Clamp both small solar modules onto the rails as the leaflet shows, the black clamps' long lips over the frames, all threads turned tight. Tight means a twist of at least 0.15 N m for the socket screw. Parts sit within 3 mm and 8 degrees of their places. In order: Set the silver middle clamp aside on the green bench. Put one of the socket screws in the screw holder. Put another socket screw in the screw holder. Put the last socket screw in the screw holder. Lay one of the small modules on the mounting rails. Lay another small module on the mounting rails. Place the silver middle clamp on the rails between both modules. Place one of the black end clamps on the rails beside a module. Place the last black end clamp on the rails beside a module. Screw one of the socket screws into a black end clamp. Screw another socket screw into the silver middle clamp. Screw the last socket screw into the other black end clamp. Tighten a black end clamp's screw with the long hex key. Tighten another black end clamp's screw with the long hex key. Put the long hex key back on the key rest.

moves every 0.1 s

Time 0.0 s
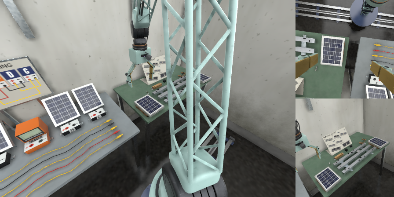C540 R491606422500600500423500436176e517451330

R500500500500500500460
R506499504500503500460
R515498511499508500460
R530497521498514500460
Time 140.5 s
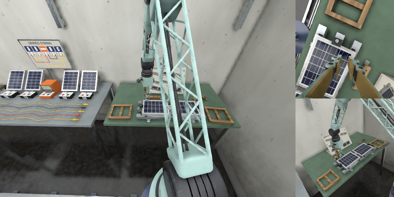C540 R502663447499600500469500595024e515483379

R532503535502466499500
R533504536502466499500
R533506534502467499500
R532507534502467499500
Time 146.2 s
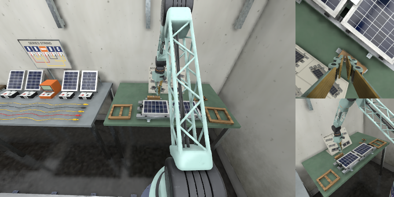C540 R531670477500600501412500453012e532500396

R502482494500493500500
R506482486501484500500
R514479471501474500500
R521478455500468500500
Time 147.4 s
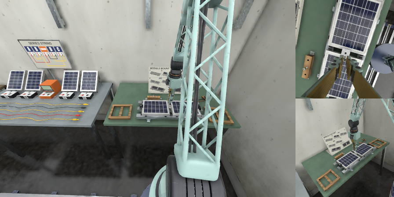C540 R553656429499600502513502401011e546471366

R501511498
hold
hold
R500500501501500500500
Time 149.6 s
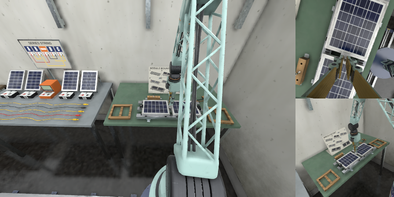C540 R555664429503600501515500401010e547476373

R501506500
R501505500
R500505500
R500506500
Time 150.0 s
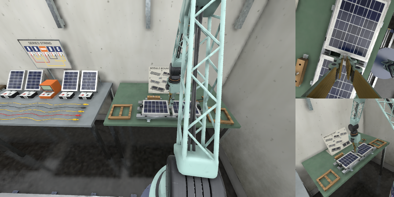C540 R556667429503600501515500401010e547478374

R500506500
R500506500
R500504500
R500503500
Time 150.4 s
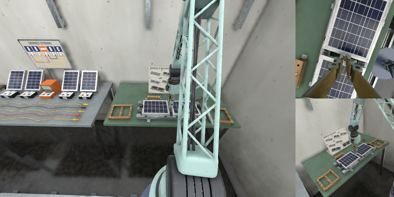C540 R556669429503600501515500401010e547479376

R500500500
hold
hold
hold
hold
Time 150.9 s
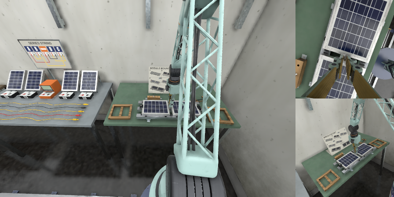C540 R556669429503600501515500401010e547479376

hold
R500500500500517500500
R500500500500533500500
R500500500500540500500
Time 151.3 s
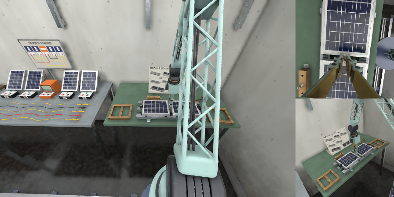C540 R556669429503600500484500401010e547479376

R500500500500540500500
R500500500500541500500
R500500500500542500500
R500500500500543500500
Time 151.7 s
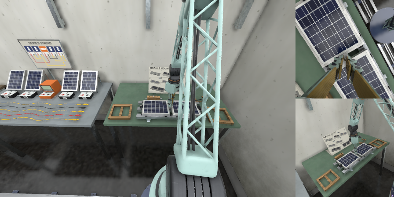C540 R556669430502600498430500429010e547480377

R500500500500543500500
R500500500500543500500
R501500500500544500500
R501500500500545500500
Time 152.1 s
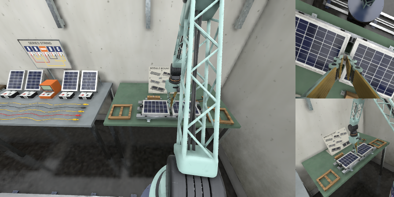C540 R556669430500600496401499486010e549481377

R500500500500545499500
R500500500500544499510
R500500500500529500504
R500500500500511500500
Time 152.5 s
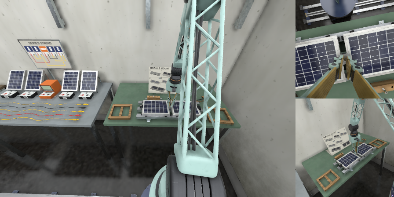C540 R556669430498600497407500537014e550481377

hold
R499500500500498499500
R497502500502492499500
R493504500503485500500
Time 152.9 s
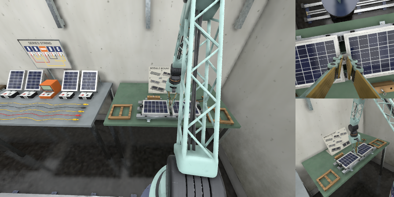C540 R555670430500600498405500530016e549480377

R493504495503488500500
R494504488501494500500
R501504486499491501500
R510504492498485501500
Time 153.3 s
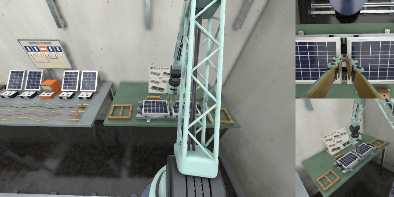C540 R555670426501600501401500515015e548479376

R511502503499488501500
R507500512
R506500518
R505500520500500499500
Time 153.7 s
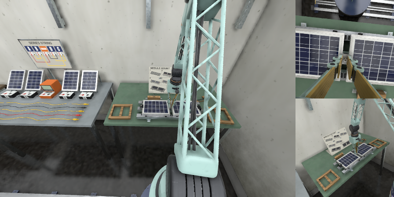C540 R557671430499600499400499507017e551481377

R498500513500493499500
R490500507501486499500
R490500495501488499500
R495499487
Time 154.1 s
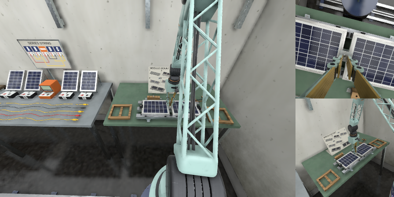C540 R554671432500600500400500492017e548482378

R498500481
R499500480500500501500
R505500487499493501500
R512499496499486501500
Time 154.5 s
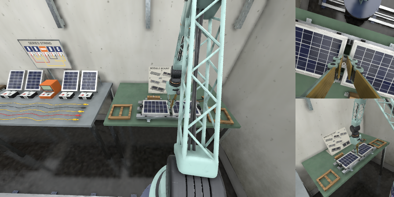C540 R556671426500600501401500485015e549479376

R510499507499488501500
R503500514
R500500520
R499500521501500499500
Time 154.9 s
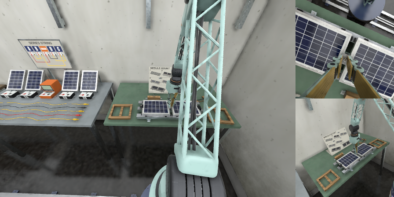C540 R557671431499600498403498477017e551481378

R494499512501493499500
R488499503502486499500
R492499493502489499500
R499500486
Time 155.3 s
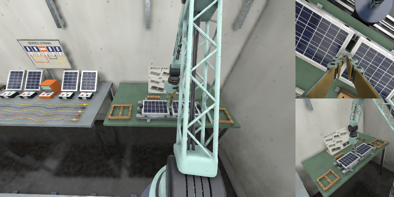C540 R554671431500600500407500463017e548481378

R503500480
R505500480499499501500
R509500489498493501500
R512499499498486501503
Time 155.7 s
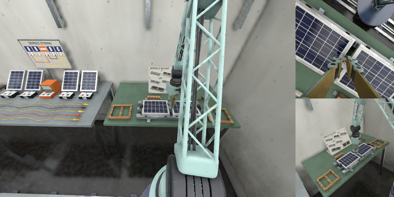C540 R557671426500600501410500456015e550479376

R507499509499489500504
R499500514499494500500
R495500512500492499500
R494500504501487499500
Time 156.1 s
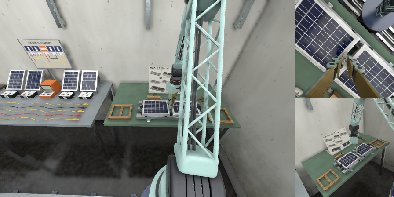C540 R557671430500600498418499443019e550481378

R496501499502489500500
R498503499501495500500
R500503500
hold
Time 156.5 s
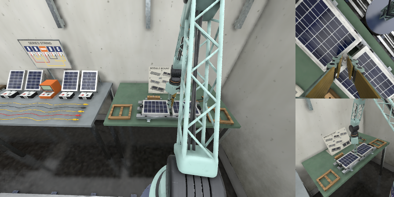C540 R556671430500600500422500437019e549481378

R500502500
hold
R499502500500501500496
R499500500
R499499500500500500496
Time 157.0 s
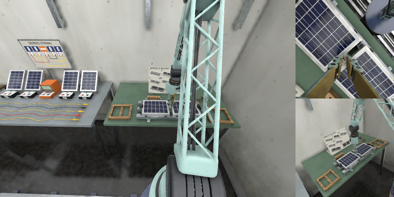C540 R556671429500600500422500438015e549481378

R498499498
R496499495
R499500490
R505500487
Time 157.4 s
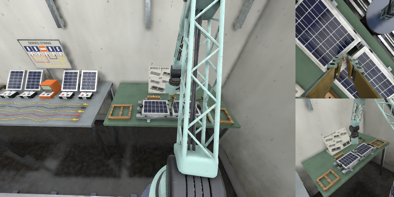C540 R556671428501600501422501437017e549480376

R510500491
R511500500
R504500510
R497500515
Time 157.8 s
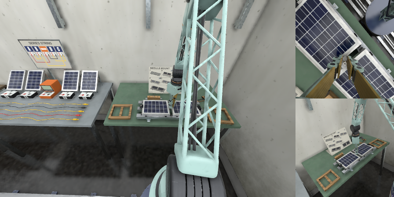C540 R558671428499600499422499437017e551480377

R492500519
R491499518
R490499510
R490499499
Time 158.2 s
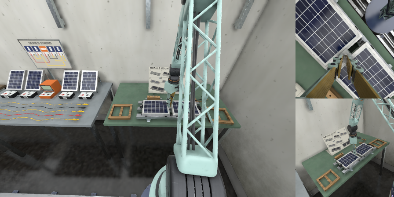C540 R553671432500600499422499437015e548482379

R497499490
R504500485
R508500482
R509501483
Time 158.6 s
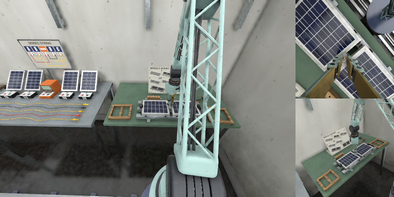C540 R555671429500600502422501437017e548480376

R511501490
R512501499
R506501508
R496500514
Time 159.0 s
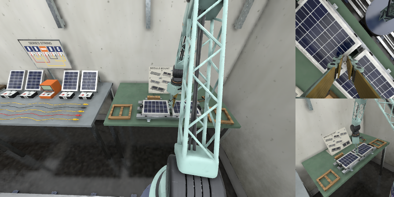C540 R558671428499600499422499437017e551480377

R492500519
R490501519
R489501510
R488501502
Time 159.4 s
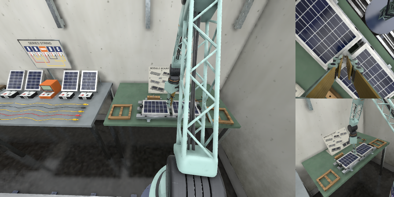C540 R553671432500600499422499437015e548482379

R495500492
R504500487501500500485
R507500489
R507499495499503501500
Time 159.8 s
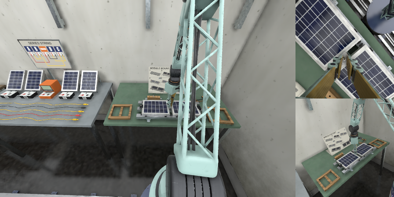C540 R555671430500600501422501437012e548480377

R504499498498516501500
R502499498499532500500
R501499498499541500500
R501499498499543500500
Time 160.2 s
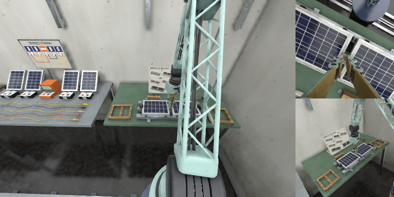C540 R556671430499600500402499478012e549480377

R500499499499543500500
R500499500499542499500
R500499500500542499500
R500500500500542500500
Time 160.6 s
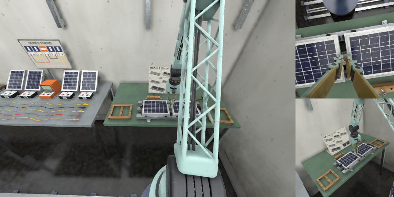C540 R556671429501600500408501539011e549480377

R500500500500542501500
R501500500500542501500
R501500500500542500500
R500500500500542499500
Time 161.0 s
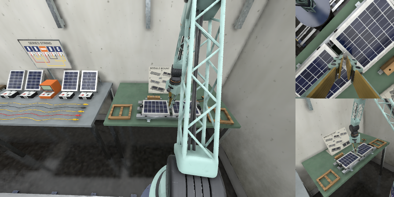C540 R556670430500600500447500585012e550480377

R500500500499542499500
R500500500500542500500
R500500500501542500500
R500500500501542500500
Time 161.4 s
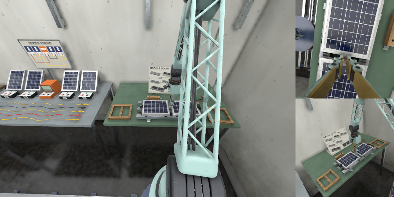C540 R556671430500600501506499600011e549480377

R500500500500542500500
R500500500499542500500
R500500500500542500500
R500500500500542500500
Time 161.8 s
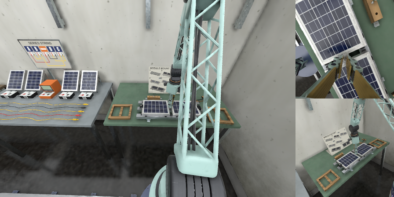C540 R556671429500600499563500577012e549480377

R500500500501542500500
R500500500500542500500
R500500501500534500500
R500500501500518500500
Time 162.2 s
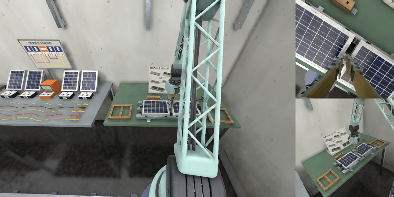C540 R556671429500600500593500538011e549480377

hold
hold
R500500500500501500512
hold
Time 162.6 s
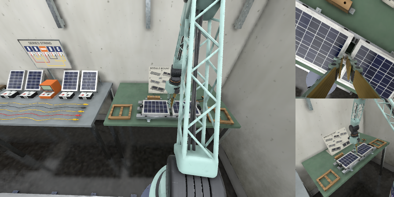C540 R556671429500600500594500533011e549480377

hold
hold
R500499500500499500500
R500491501500496500500
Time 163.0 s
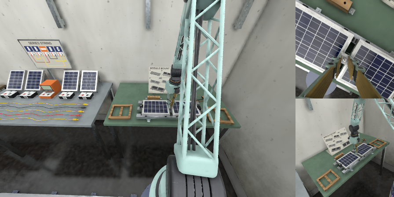C540 R556670429500600500594500534023e549480377

R499483502500492500500
R495482506500482500500
R491488512500472500500
R487494517500466500500
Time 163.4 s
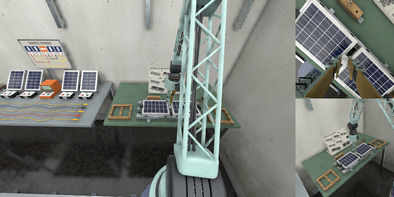C540 R554664432500600500583500556023e547477373

R485496520500465500500
R484498522500465500500
R483499523501465500500
R482499524501465500500
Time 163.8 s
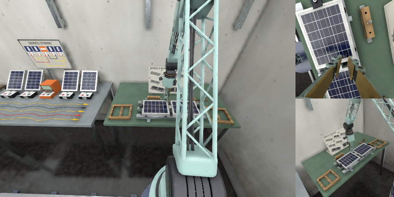C540 R546663442500600500537500593023e542479377

R482500524501466500500
R482502524501466500500
R482502524501465501500
R481502525501465501500
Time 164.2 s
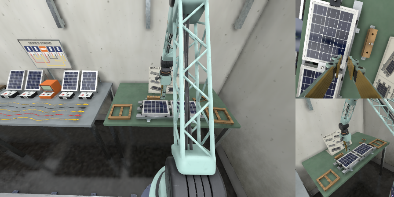C540 R538663453500600500486500599023e538483381

R481503526502465500500
R481504525502465500500
R481504525501465500500
R482504525501466500500
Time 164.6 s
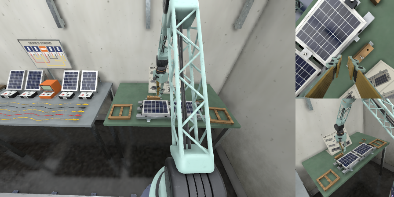C540 R530665464501600500439500579023e533489387

R481506524501466501500
R482507523502465501500
R484507522501465500500
R485508520501465500500
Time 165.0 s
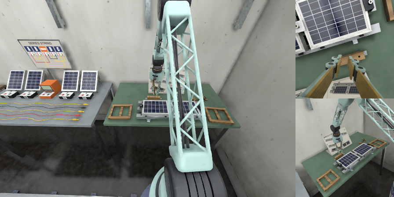C540 R523667473500600500408500539023e528495392

R486510519501466500500
R491510512500472501500
R495508507500480501500
R499505502500490500500
